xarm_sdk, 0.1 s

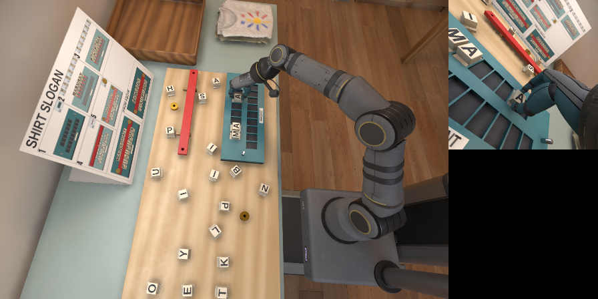R 440 -381 47, 1 0 -100, 100 0 1, 12, tips 13 21 104, 13 54 106, 5 37 55. Base. Camera 500 103 739, -4 -38 -93, -100 -7 7
arm.set_servo_cartesian([439.7, -380.9, 46.6, 179.4, 0.1, 90.0])
arm.set_gripper_position(129)
arm.move_thumb(12.8, 20.9, 104.4)
arm.move_index(12.9, 54.3, 105.9)
arm.move_middle(5.0, 37.2, 54.5)
base.move(0.0, 0.0, 0.0)

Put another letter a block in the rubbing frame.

arm.set_servo_cartesian([439.5, -381.0, 47.2, 179.4, 0.1, 90.0])
arm.set_gripper_position(149)
arm.move_thumb(12.8, 18.6, 104.5)
arm.move_index(12.8, 56.4, 105.9)
arm.move_middle(4.9, 36.5, 54.6)
base.move(0.0, 0.3, 0.0)
